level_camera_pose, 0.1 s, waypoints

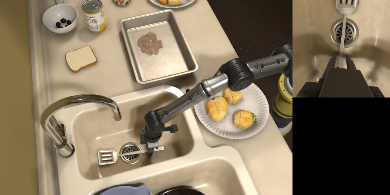R -29 1047 381, -10 99 -2, -17 0 99, 30. Camera 1797, -3 86 51, 100 4 0
R493762345490599498483500599030

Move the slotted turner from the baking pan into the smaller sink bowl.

R493761345490599499483500599070
